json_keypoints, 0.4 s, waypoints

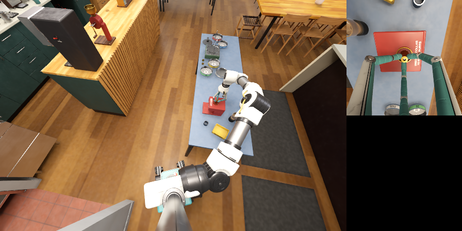R 598 -555 168, -1 0 -100, 81 59 0, 14, tips 0 -13 199, 11 8 199, -12 6 199. Base. Camera 60 -25 1086, 45 -10 -89, -21 -98 -1
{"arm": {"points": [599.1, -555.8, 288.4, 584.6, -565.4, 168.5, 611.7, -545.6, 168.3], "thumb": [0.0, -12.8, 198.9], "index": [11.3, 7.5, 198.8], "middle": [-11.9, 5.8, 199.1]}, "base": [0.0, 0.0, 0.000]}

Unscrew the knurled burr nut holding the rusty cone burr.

{"arm": {"points": [598.3, -555.7, 288.7, 598.1, -565.6, 168.7, 597.9, -545.6, 168.7], "thumb": [0.0, -4.9, 195.9], "index": [1.3, -0.4, 194.8], "middle": [1.1, 0.8, 194.2]}, "base": [0.1, 0.2, 0.000]}
